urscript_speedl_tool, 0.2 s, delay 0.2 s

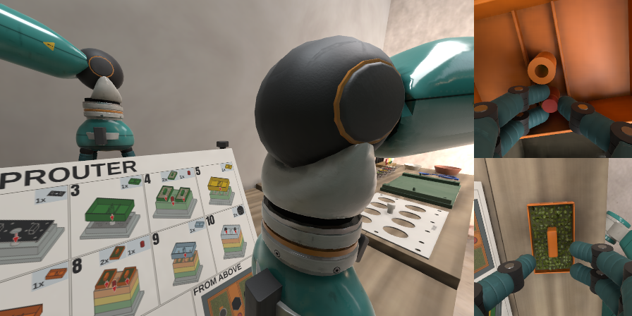R 48 226 98, 0 100 0, 52 -1 -85, 31, tips 0 -25 146, 12 23 147, -12 23 147. L -264 134 316, -3 100 -2, 91 4 41, 6, tips 0 12 145, 12 -11 147, -12 -11 147. Base. Camera 312, 0 20 98, 100 0 0

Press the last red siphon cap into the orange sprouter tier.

speedl(in_tool([0.000, 0.000, 0.000, 0.00, 0.00, 0.00]), a=5) # right
rq_move(192) # right
set_thumb([0.000, 0.000, 0.000]) # right
set_index([0.000, 0.000, 0.000]) # right
set_middle([0.000, 0.000, 0.000]) # right
speedl(in_tool([0.001, 0.003, 0.020, 0.00, 0.00, 0.00]), a=5) # left
rq_move(255) # left
set_thumb([0.000, -0.005, -0.002]) # left
set_index([0.000, 0.000, 0.000]) # left
set_middle([0.000, 0.000, 0.000]) # left
set_base([0.000, 0.000, 0.00])
